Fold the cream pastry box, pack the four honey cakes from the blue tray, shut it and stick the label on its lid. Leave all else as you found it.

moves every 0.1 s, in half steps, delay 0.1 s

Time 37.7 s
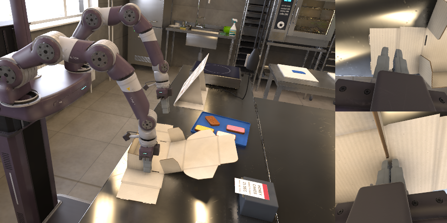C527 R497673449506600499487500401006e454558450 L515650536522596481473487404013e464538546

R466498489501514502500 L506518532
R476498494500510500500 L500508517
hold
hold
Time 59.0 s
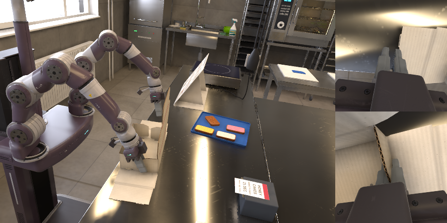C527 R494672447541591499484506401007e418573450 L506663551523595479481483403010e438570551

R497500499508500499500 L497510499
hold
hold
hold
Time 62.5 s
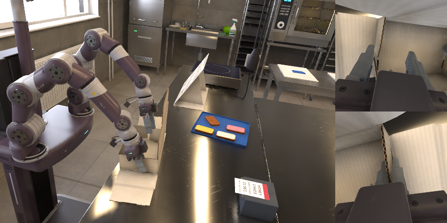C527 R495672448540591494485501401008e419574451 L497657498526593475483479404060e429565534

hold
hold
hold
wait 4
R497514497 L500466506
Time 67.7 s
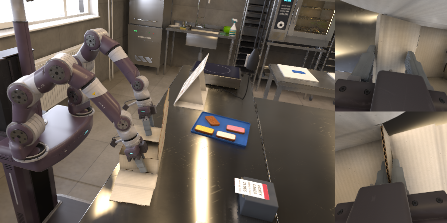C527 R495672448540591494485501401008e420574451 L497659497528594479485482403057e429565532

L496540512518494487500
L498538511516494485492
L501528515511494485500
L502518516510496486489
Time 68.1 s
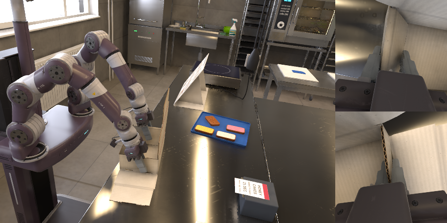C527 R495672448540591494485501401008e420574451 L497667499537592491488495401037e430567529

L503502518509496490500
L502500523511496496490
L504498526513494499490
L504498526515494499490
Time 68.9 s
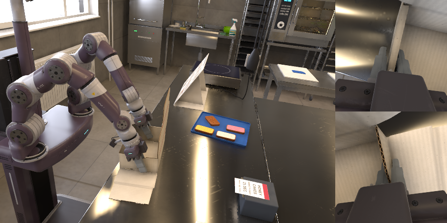C527 R494672448540591494485501401007e419574451 L497668505545589502493506400020e429569528

L500520500
L500528500505498502500
L500532500504498500495
L501532497
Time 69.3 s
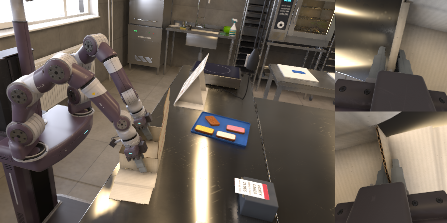C527 R494672448540591494485500401007e420574451 L497670505545589505494509401023e430570527

L502530499
R501502497500500500500 L504500499500500500500
L503500497502502499500
hold
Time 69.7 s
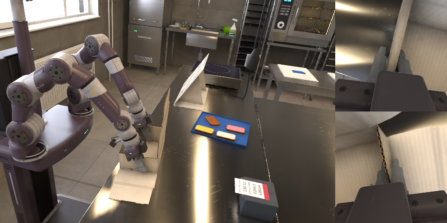C527 R494672448540591494485500401007e420574451 L497671505542591504494507400021e431570527

R502502499 L502502499503498497507
hold
L502502499503498497505
R502508499 L505498502504498494500
R502512499 L508496503505498492492
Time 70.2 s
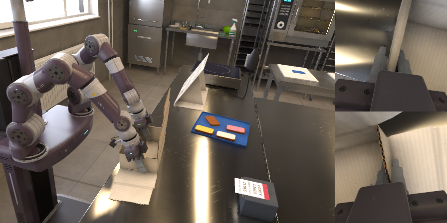C527 R494672448540591495485501401007e419574451 L497671504542591503493506400020e431570527

L508494503
R500514500 L508496503505498492490
L508502503506498493515
L506510500
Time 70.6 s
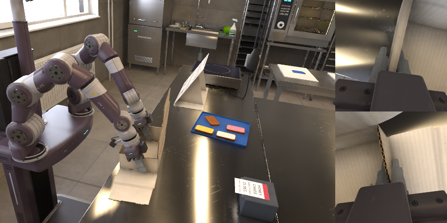C527 R495672448540591495485501401007e420574451 L497671505543590503492506401016e431570527

L504522500505498496486
L503532501503498497500
L503534501
R504502499500500500500 L504500499500500500500
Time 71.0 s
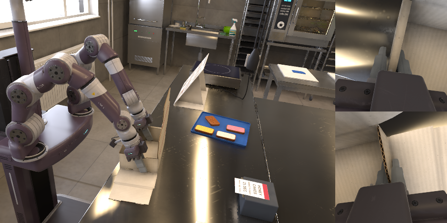C527 R495672448540591495485501401007e420574451 L498671504544590504493508401020e431570527

L504500499
hold
R500502500
hold
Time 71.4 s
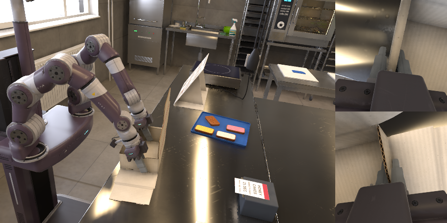C527 R495672448540591495486501401007e420574451 L497671504542591503492507401020e431570527

hold
L506502498494502496500
R500502500500500500531 L506500493485506495480
R499500496
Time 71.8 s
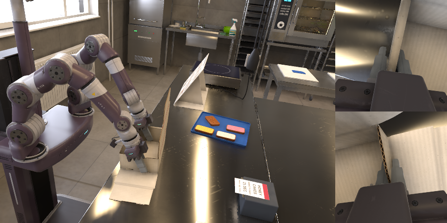C527 R495672448540591495486501401007e420574451 L498671504543590501491506401020e431570527

R498494490 L504502499495502498500
R496464491500500504500
R492426497500498511488 L503504503
R490396495500496517500
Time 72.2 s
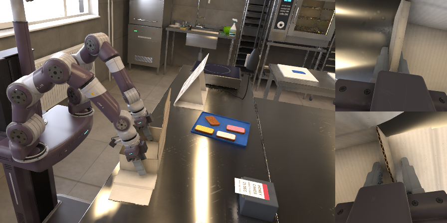C527 R494670446539592495486501401038e418573451 L498670503544590495489500401013e431569528

R488388485503498518500 L505504502501500497500
R491416448507506512500 L525504497501506497500
R496456405512512504484 L548504491501512497500
R495490380517512500500 L562506487499516498500
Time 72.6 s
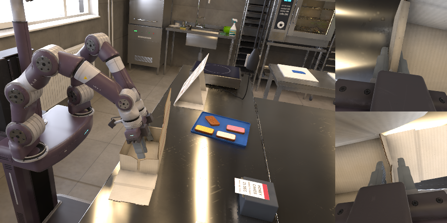C527 R492649442530595497486502401026e412567449 L499670503544590495487500401013e432569528

R487506375518508497500 L560506488499516498500
R479520377516502496500 L541506495496510500500
R474534386516498496500 L520504501491502499500
R475558400514496497500 L506504504487500501500
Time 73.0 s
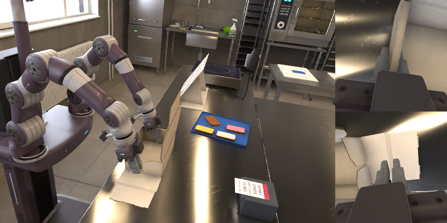C527 R489650416531595508481515403010e413569437 L510670500543590489477499403013e440570527

R480580418509496496500 L504504505487500501500
R488588451506498498500 L503504507487498501500
R494582483 L502504506487500501500
R496552501 L502504506491500499500
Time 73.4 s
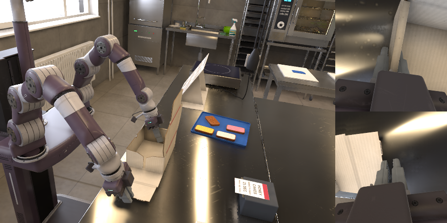C527 R486662400533593517484523404010e418577424 L510670500541589482477492403013e441570529

R497520503
hold
hold
hold
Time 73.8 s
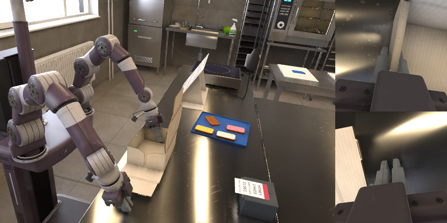C527 R485672399533593517484523404010e420579422 L510670500540589478477487403013e441570530

hold
R501496504
R503496507
hold
hold
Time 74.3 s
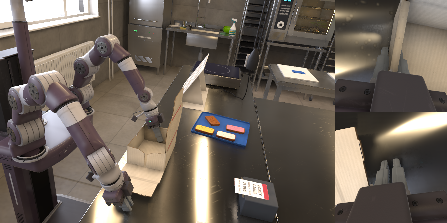C527 R485671399533593517484523404010e420579423 L510670500540589478477487404013e441570530

hold
R510498522
R519496540500498500504
R517474540
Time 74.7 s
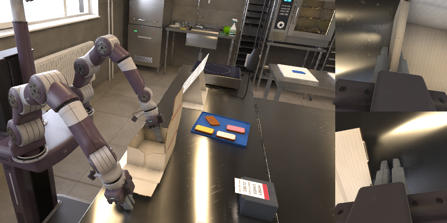C527 R487671402533593517484523404010e420579424 L510670500541589478477487403013e441570530

R511450534500498500510
R510444543502498499500 L498504494501502497500
R511448551506498498516 L498504490501502497500
R511456551509496496500 L498504490504502499500
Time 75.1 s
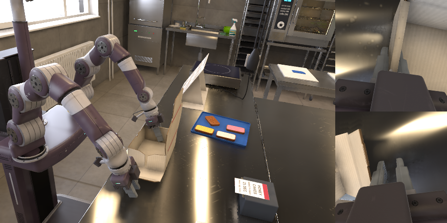C527 R490662410533593518485524404034e419575429 L511670502541589481478490403013e441570530

R510466550509496495520 L498504490507502497500
R513474546507496495500 L498506490509502496500
R513478544504498499522 L497506493509500496500e503500486
R513478546 L499506496507500497500e504500488
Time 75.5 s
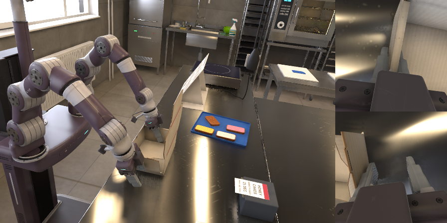C527 R493655420535590524488530405070e417572433 L511670501543590487477497403013e441570528

R513480553500500500517 L499506498506500498500e503502492
R516488565504500500500 Le500504496
R518496575511498500500 L500506500501500497500
R517510573515494499500
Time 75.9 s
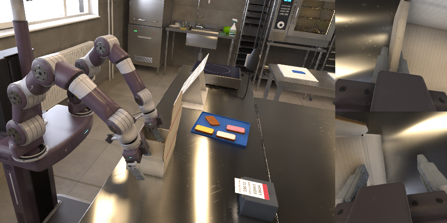C527 R496652432535590526488531406093e417570438 L510670500543590490477500403013e441570526

R516518565518494497500
R512520553512496498497
R509514548504498499471
R506504545496502500500
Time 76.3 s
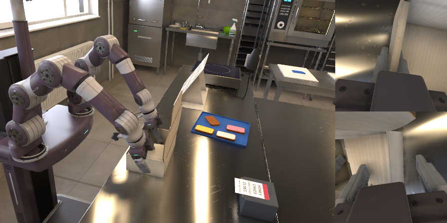C527 R499655445535587535491540409075e420572440 L510670500544590490477501403013e441570526

R503498537490504502495
R500496523486504503500
R498500511482504504500
R498506505479506506500
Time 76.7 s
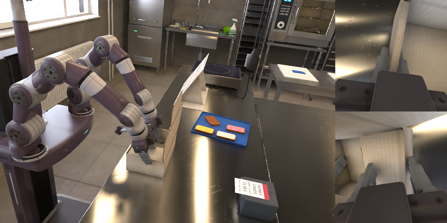C527 R500656451534590527488532406061e420571445 L510670500544589490477500403013e441570526

R497510503478508504500
R499508503486506503500
hold
hold
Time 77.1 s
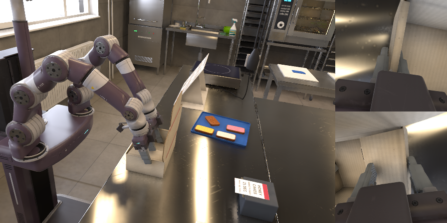C527 R500657451532594513483519403061e420571448 L510670500544589490477500403013e441570526

R499502503
R499504503500500500497
R494516500497500499500
R490528497493502498492
R491538493488504496500
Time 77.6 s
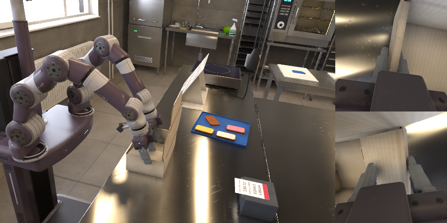C527 R499658451533594512483518403058e420571448 L510670500544589490477500403013e441570526

R491542493483506496491
R493540488481506494500
R494542489482506492492
R496530484483506489500
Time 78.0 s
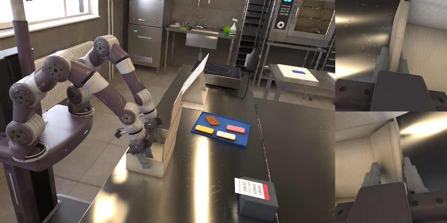C527 R498664449536593501480509402044e420572450 L510670500544589490477500403013e441570526

R498518484488504490490
R497506482489504493500
R495502476489504500490
R494500472487506505490
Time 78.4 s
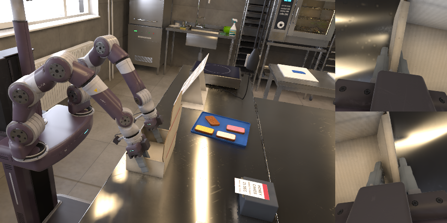C527 R497669447543590490477500403031e420572452 L510670500544589490477500403013e441570526

R495500470484508504490
R496500478486506503490
hold
R500506494493502503495
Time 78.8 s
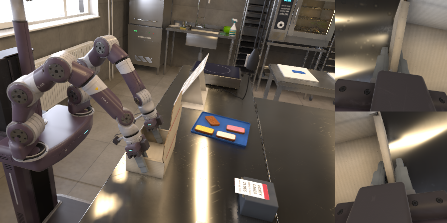C527 R497668444541590484474494404019e419573452 L510670499544589490477500403013e441570526

R501512497
R500520500
R500528500499502503514
R500532500
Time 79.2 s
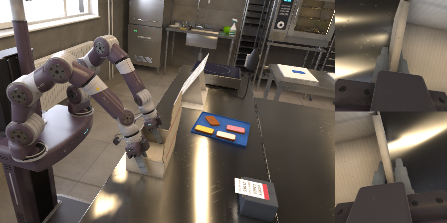C527 R496669443541590482474492404018e420574453 L510670499543589490477500403013e441570526

R502532499496502501493
R501528497
hold
hold
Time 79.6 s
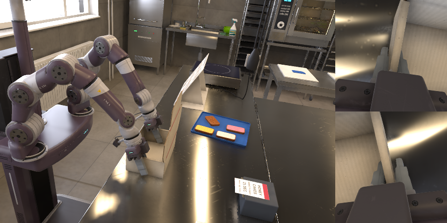C527 R496672444540590483474493404020e422575453 L510670499544589490477500403013e441570526

hold
R505504502504498494514 L502502506500500500521
R508482510512496491500 L505492507
R508446505507498489500 L504464505501498497500
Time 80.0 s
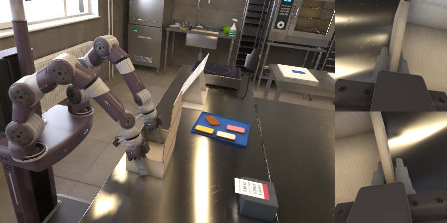C527 R496672445538591486476495403022e422574452 L510671499543590490477500403028e441570526

R504414499502498493500 L501432504
R486396492 L494404507
R471396485501500504500 L484398515501500502500
R439426468504502516500 L460424541503500514500
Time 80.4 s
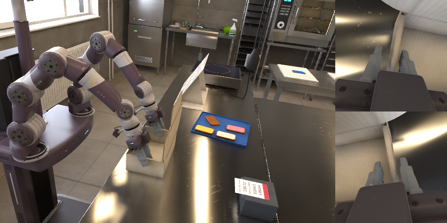C527 R496657445542590490478500403034e413568451 L510658501544589491478501402034e434565529

R405464453505502526500 L436456567505502526500
R388484446507502529500 L422478581506502534500
R386490447508502531500 L418488582506500534500
R399492455506502528500 L426494571506500528500
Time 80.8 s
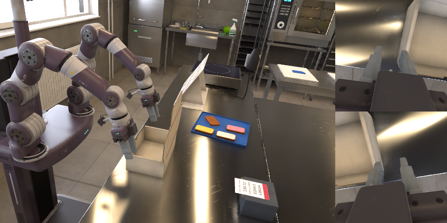C527 R479646436528596493476500403034e401562449 L499647513531595493477501403034e424560536

R420494464504500522500 L444494555506502521500
R454498481503500514500 L467496532505502513500
R483500494
hold
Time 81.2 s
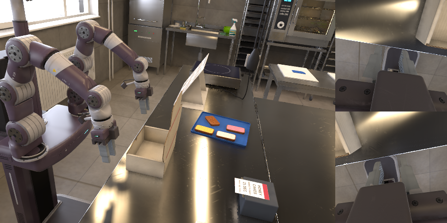C527 R463645429514599497476500403034e394560448 L487646525516599497476501403034e418558540

hold
L498500501
hold
R497500499 L496500501
R497500497 L497500503
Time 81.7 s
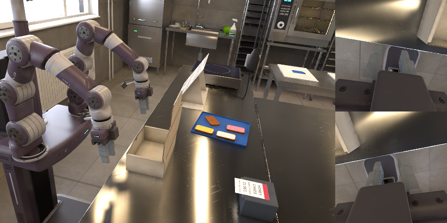C527 R463645429513599497476500403034e395560448 L487646525515599497476501403034e418558540

hold
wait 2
R498496501 L498496501
R498488501e502484499 L498488501e502490499
R498476501e502472499 L498476501e504476499
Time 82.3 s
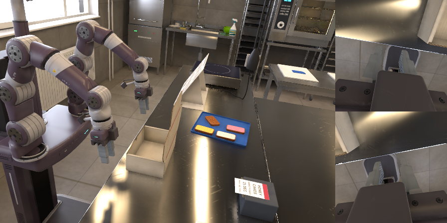C527 R462645428513599497476500403034e394560448 L487646525515599497476501403034e418558540

R498466501e502462499 L498466501e504464499
R498456501e500456500 L497458499e502456499
R498446501e498450501 L497446499e500452500
R498440501e496450501 L498438501e496450501
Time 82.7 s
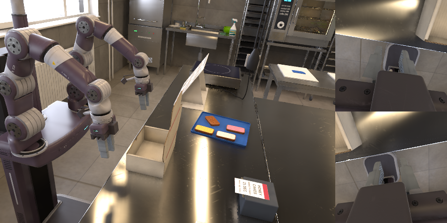C527 R462638428513599497476500403034e395553448 L487639525515599497476501403034e418551540

R498442501e498452501 L500442500e498452501
R498450501e500452500 L498450501e502454499
R498452501e500454500 L498452501e502454499
R498454501e500454500 L498452501e502454499
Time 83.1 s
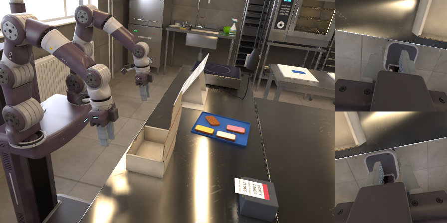C527 R462627428513599497476500403034e394542448 L487627525515599497476501403034e418541540

R497454499e500454500 L498454501e502454499
R497452499e500454500 L498454501e502454499
R498452501e500454500 L498454501e502454499
R498454501e500452500 L498452501e502454499
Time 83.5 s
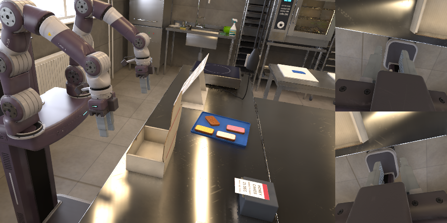C527 R462618428513599497476500403034e394532448 L487619525515599497476501403034e418531540

R498454501e502454499 L498454501e502456499
R498454501e502456499 L498456501e502456499
R498456501e500456500 L498454501e502456499
R498456501e500454500 L498454501e502456499
